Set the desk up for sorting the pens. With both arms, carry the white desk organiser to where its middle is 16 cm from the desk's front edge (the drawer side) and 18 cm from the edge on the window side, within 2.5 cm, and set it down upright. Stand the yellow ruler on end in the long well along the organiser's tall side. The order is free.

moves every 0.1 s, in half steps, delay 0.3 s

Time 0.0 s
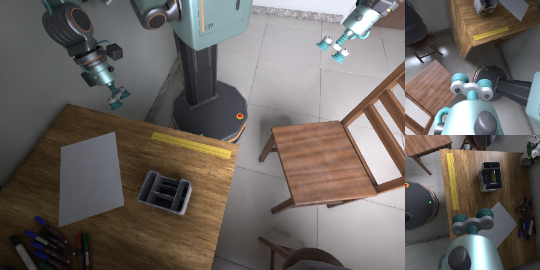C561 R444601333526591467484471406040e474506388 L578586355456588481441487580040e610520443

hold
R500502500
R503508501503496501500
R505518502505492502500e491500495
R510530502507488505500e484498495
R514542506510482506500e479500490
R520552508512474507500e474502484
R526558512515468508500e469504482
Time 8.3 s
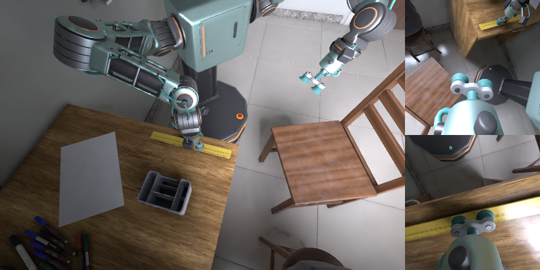C561 R487661330500600500596500471000e429567351 L578615355456588482441487580040e610549443

R484424463469530477500e431500541
R485432461464532476500 L500500500
R485436461464534476500
R483440461465534475500e449520523
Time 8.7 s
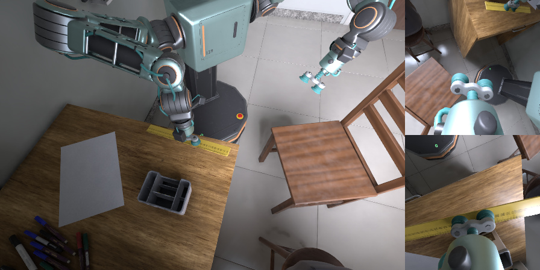C561 R484643324512598481588481457000e416564360 L578615355456588481441487580040e610549443

R484442459465532475500e454532511
R484442459464532476500e464526509
R484442459464532476500
R485440461464532476500
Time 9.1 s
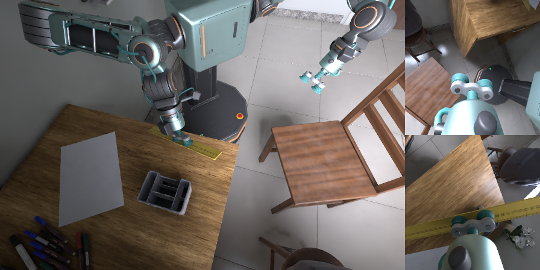C561 R481630315521585453570453446000e404568365 L578614355456588481441487580040e610549443

R483442461465534475500
R483442461465534475500
R485442461464534476500
R485440461464534476500
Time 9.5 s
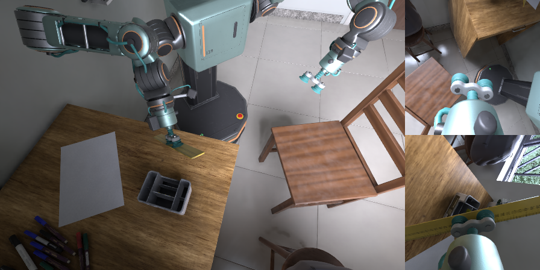C561 R477617307521565427545427448000e400570367 L578615355456588481441487580040e610548443

R485440461464532476500
R486444462466530477500
R485450465470528479500
R489460472476524483500
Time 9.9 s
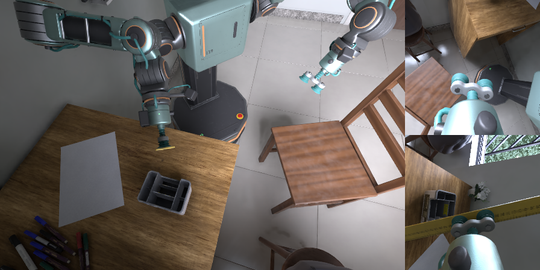C561 R474604298510540409518409462000e404565368 L578615355456588481441487580040e610548443

R493472481481516489500
R496486491490508494500
hold
hold
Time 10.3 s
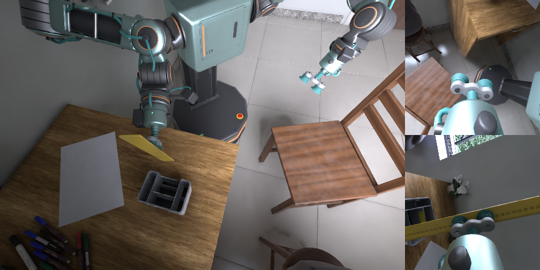C561 R472595292498522403501402478000e411559367 L578615355456588481441487580040e610548443

hold
R502500499
hold
hold
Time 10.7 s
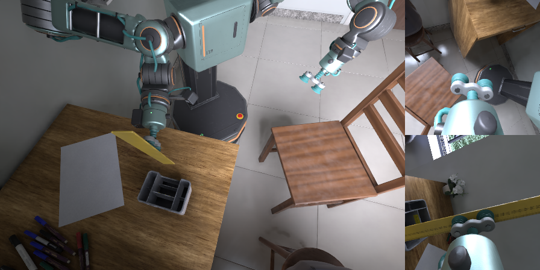C561 R471594292497521402499402479000e412559367 L578615355456588481441487580040e610548443

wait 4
R493500486489500501500
R486502467480500501500
R479504452471500501500
R476508447465500502500
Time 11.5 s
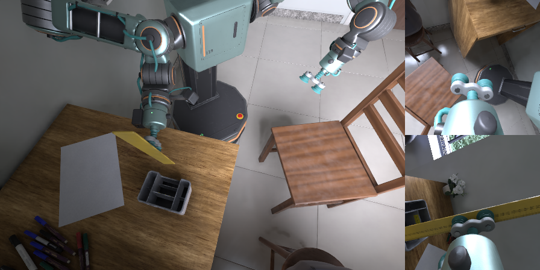C561 R471594292498520402499402480000e411560366 L578615355456588481441487580040e610548443

R479528457471500501500
R486548471480498501500
R494558487489498501500
R499560498e507496496
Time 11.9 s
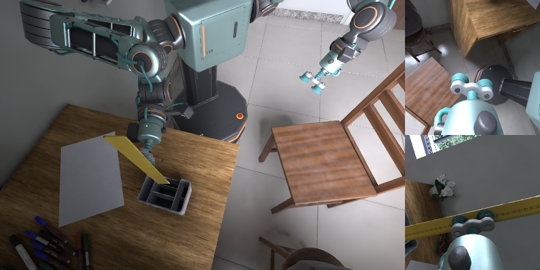C561 R467596282497499400500400501000e406570362 L578615355456588481441487580040e610548443

R503556501e531472496
R502552499498500501500e544464494
R499552498e552466488
R497550499e557468485
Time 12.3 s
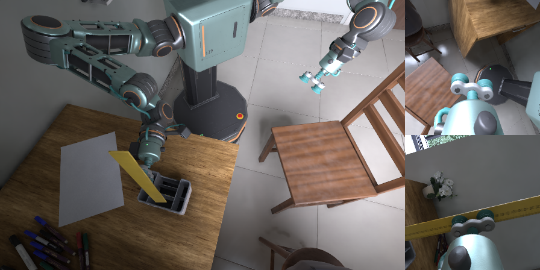C561 R466608279497493400500400507000e406571361 L578614355456588481441487580040e610549443

R497538499500500500500e547480486
R499528498e530492489
R497516499e513498494
Re504498498
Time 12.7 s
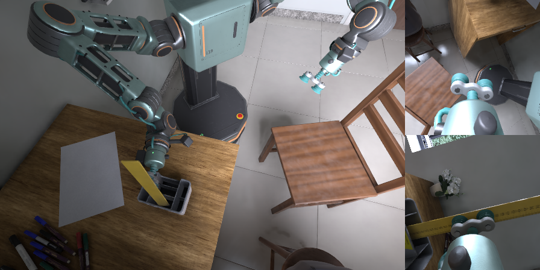C561 R466619279497492400501400508000e418564358 L578615355456588481441487580040e610548443

hold
hold
R502500499500500500530
hold
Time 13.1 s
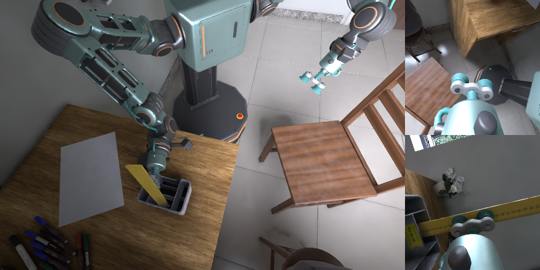C561 R465621279497492400500400508000e420564357 L578615355456588481441487580040e610548443

hold
hold
hold
hold
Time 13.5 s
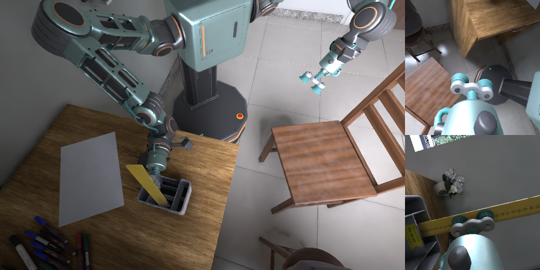C561 R466621279497491400500400508040e419564357 L578615355456588481441487580040e610548443

L497500499497500499500
L484504495490504498500
R500500504 L467510487481508494500
R500506522507494501500 L449516478471512490500
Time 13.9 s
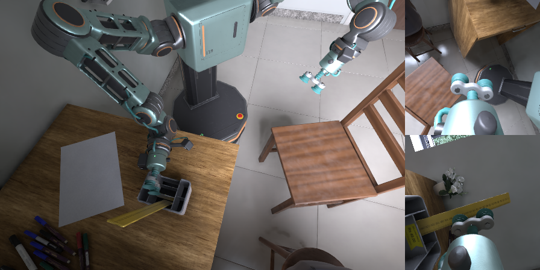C561 R466621279497492400500400508040e419564357 L578615355456588481441487580040e610548443

R501514544516488501500e508458534 L434518470460514486500
R504518567525484501500e523436551 L427520469454516487500
R499524580532480502500e530426566 L422522469451518486500
R490526580538480504500e495442576 L423524466451518486500
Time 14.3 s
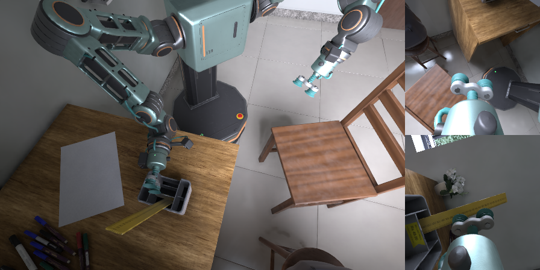C561 R465623282500495400501400505040e421559360 L570617351459586470446504584040e606547442

R477526571541480502500e472460579 L421524465451518486500
R450532547547482499500e514448573 L419522466450516484500
R423532520551484499500e555442558 L420524468450516484500
R410530502548480499500e540466532 L423524466449518487500
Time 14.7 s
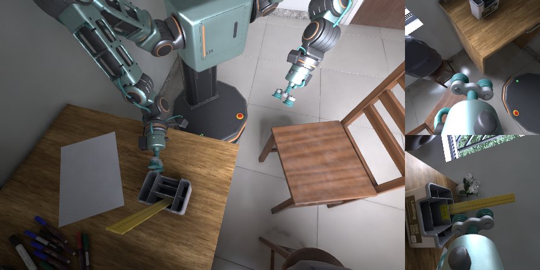C561 R465628299514520403503402481040e421547375 L554622344462575446460539583040e599546436

R408534494543474497500e509498500 L422526465451518486500
R427538487523464493500e466532468 L418524465450518484500
R454536484500454487500e433560446 L418524465450518484500
R479532484483452484500e426578436 L421524465451518486500
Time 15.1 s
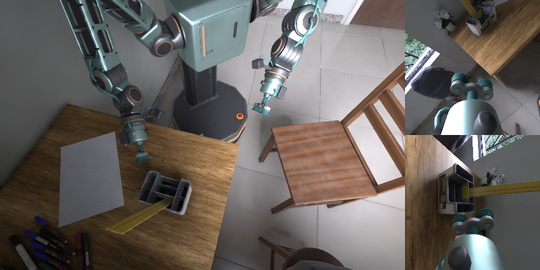C561 R448634302527551418507414449040e427540382 L537627337461555427475570567040e590550425

R492528484476454483500e434588434 L422526467451518486500
R499524485473454482500e437596440 L421526465451518486500
R497524486473454482500 L420530459454518487500e470594430
R497524484472454480500 L423538448463514489500e494618429
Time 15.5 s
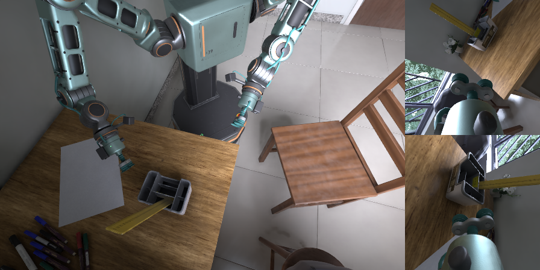C561 R439642299556546431516413454040e414555370 L519632330455531416491592539040e580560411

R499524485472454480500e414624489 L432544438474510493500e500628436
R499524485476456483500e424626495 L443546434e500626451
R498520487479460484500 L455546435496502500500e502622463
R496516491482470486500 L468538449e497596477
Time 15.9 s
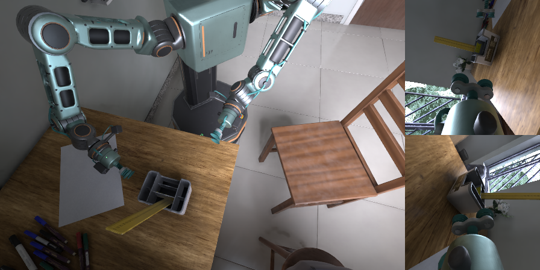C561 R439647296582525448515404478040e397579363 L502640319448510415503599510040e575583397

R496510493487480491500 L481526465500500500500e496570487
L491512482
R500500500497498499500
hold
